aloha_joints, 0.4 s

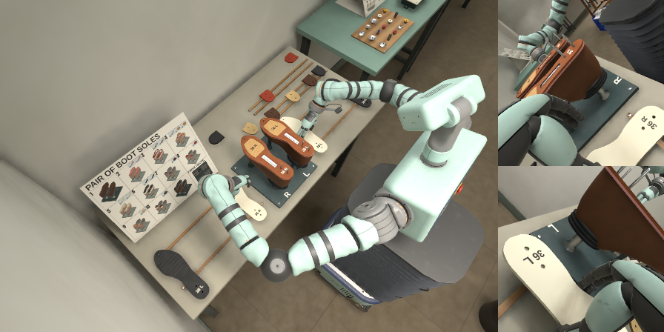R joints 64 38 -43 98 105 -87 -5, 504 -31 53, 0 0 -100, 2 100 0, 53, tips 13 8 104, 18 71 106, 3 75 105. L joints 49 79 -23 85 152 -109 -39, 499 376 135, 0 0 -100, 0 100 0, 63, tips 13 -1 105, 18 -77 105, 3 -77 105. Torso joints 158. Base. Camera 170 682 1158, 32 -35 -88, -74 -68 -1
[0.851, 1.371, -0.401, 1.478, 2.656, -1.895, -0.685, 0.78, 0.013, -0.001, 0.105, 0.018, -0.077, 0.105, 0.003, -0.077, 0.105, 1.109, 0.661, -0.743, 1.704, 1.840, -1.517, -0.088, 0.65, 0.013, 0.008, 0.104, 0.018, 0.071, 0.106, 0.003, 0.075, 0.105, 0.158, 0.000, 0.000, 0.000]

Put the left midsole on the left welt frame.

[0.850, 1.371, -0.401, 1.478, 2.656, -1.895, -0.686, 0.79, 0.013, -0.001, 0.104, 0.018, -0.077, 0.105, 0.003, -0.077, 0.105, 1.312, 0.701, -0.740, 1.752, 1.974, -1.591, 0.146, 0.47, 0.012, 0.025, 0.102, 0.018, 0.063, 0.106, 0.003, 0.065, 0.104, 0.158, 0.000, 0.000, 0.000]
